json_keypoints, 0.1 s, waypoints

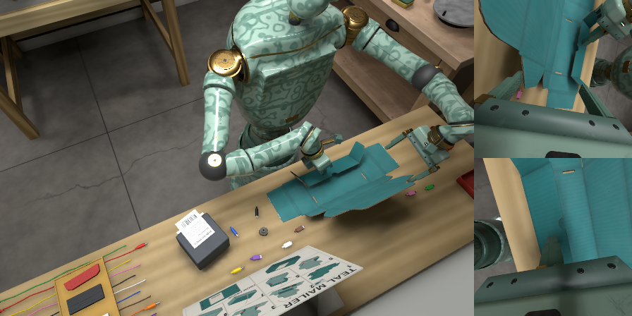R 413 -36 31, 21 34 -91, 98 -2 22, 0. L 546 130 156, -18 -42 -89, -98 2 19, 110. Base. Camera 815 -539 1027, -49 22 -84, 44 90 -2
{"right": {"points": [387.1, -77.4, 141.3, 402.8, -36.1, 29.3, 422.3, -36.5, 33.6]}, "left": {"points": [567.3, 180.0, 263.4, 482.1, 131.2, 168.6, 609.8, 128.6, 144.3]}, "base": [0.0, 0.0, 0.000]}

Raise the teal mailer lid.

{"right": {"points": [388.7, -76.4, 138.0, 403.6, -35.9, 25.6, 423.2, -36.5, 29.8]}, "left": {"points": [551.6, 157.4, 298.3, 460.2, 107.6, 210.1, 586.4, 95.9, 181.6]}, "base": [0.3, 0.6, 0.001]}
